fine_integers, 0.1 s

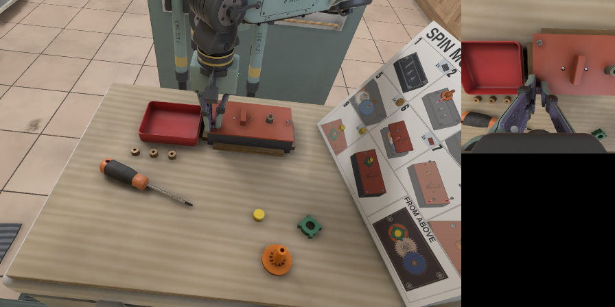R 591 67 80, 0 0 -100, -8 100 0, 8. Base. Camera 1032 135 516, -63 -3 -78, -14 99 7
59078,6659,7952,-1209,31375,-14,759,0,0,0

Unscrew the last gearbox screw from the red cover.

59139,6364,7952,-9432,29952,-25,0,-1,-2,0
